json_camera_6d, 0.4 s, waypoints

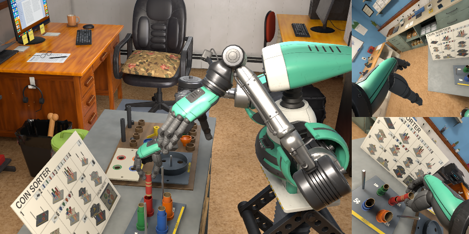R -89 190 1393, -1 89 46, -100 -4 6, 14, tips 15 32 124, 24 60 125, 6 61 125, -10 43 56, -22 42 51. L 24 54 994, -1 89 46, 93 -16 33, 96, tips 15 12 123, 21 -106 124, 4 -106 125, -13 -107 122, -28 -104 102. Base. Camera 977, 1 -89 -45
{"right": {"position": [-0.089, 0.190, 1.393], "rotation": [-0.068, 0.462, -0.884, -0.998, -0.037, 0.057], "gripper": 0.014, "thumb": [0.015, 0.032, 0.124], "index": [0.024, 0.060, 0.125], "middle": [0.006, 0.061, 0.125], "ring": [-0.010, 0.043, 0.056], "little": [-0.022, 0.042, 0.051]}, "left": {"position": [0.024, 0.054, 0.994], "rotation": [-0.368, -0.428, 0.825, 0.930, -0.159, 0.332], "gripper": 0.096, "thumb": [0.015, 0.012, 0.123], "index": [0.021, -0.106, 0.124], "middle": [0.004, -0.106, 0.125], "ring": [-0.013, -0.107, 0.122], "little": [-0.028, -0.104, 0.102]}, "base": [0.000, 0.000, 0.000]}

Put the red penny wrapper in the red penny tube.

{"right": {"position": [-0.091, 0.197, 1.397], "rotation": [-0.068, 0.484, -0.873, -0.998, -0.046, 0.052], "gripper": 0.000, "thumb": [0.016, 0.042, 0.121], "index": [0.023, 0.056, 0.124], "middle": [0.006, 0.056, 0.123], "ring": [-0.010, 0.043, 0.056], "little": [-0.021, 0.042, 0.051]}, "left": {"position": [0.023, 0.054, 0.994], "rotation": [-0.360, -0.425, 0.830, 0.933, -0.157, 0.324], "gripper": 0.096, "thumb": [0.015, 0.012, 0.123], "index": [0.021, -0.106, 0.124], "middle": [0.004, -0.106, 0.125], "ring": [-0.013, -0.107, 0.122], "little": [-0.028, -0.104, 0.102]}, "base": [0.000, -0.001, 0.001]}
